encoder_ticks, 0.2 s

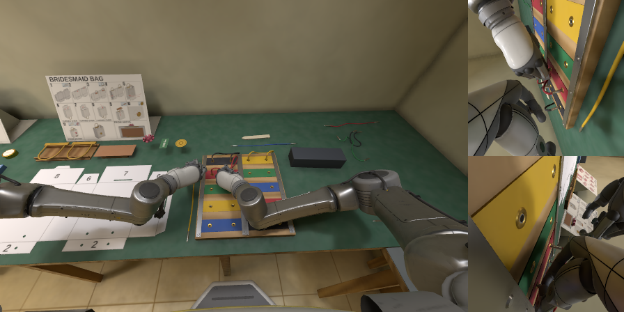R joints 47 35 -94 111 -29 -67 28, 566 -11 36, 84 -25 -48, 29 96 1, 0, tips 18 44 123, 19 58 124, 7 49 68, -11 46 60. L joints 51 61 -98 123 -36 -50 38, 560 147 82, 86 17 -49, -19 98 0, 20, tips 16 -25 122, 17 -76 123, 7 -47 80, -11 -43 71. Torso joints 733. Base. Head -2 49. Camera 131 -2 629, 66 -3 -75, -4 -100 0
2582,2444,982,3314,1723,1287,2371,0,18,44,123,19,58,124,7,49,68,-11,46,60,2629,2744,930,3448,1639,1476,2483,20,16,-25,122,17,-76,123,7,-47,80,-11,-43,71,733,0,0,2048,2022,2601

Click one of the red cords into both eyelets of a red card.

2580,2443,980,3310,1724,1291,2373,0,23,68,109,24,36,108,7,49,68,-11,47,60,2630,2744,930,3448,1640,1476,2483,20,16,-26,122,17,-75,123,7,-47,80,-11,-43,71,733,0,0,2048,2022,2601
